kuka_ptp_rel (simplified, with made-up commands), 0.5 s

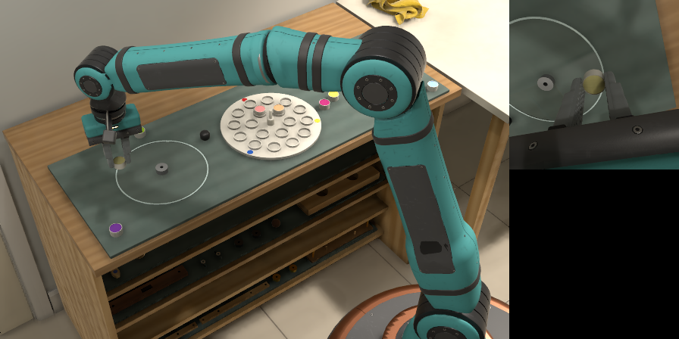R joints -48 16 92 0 72 48, 558 552 97, 0 0 -100, 0 100 0, 25. Camera -590 687 1123, 68 -26 -69, -38 -93 -2

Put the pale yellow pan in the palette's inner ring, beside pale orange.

PTP_REL {A1 8.32, A2 -6.70, A3 8.60, A4 -0.04, A5 -1.87, A6 -8.30}
GRIP(15.4)
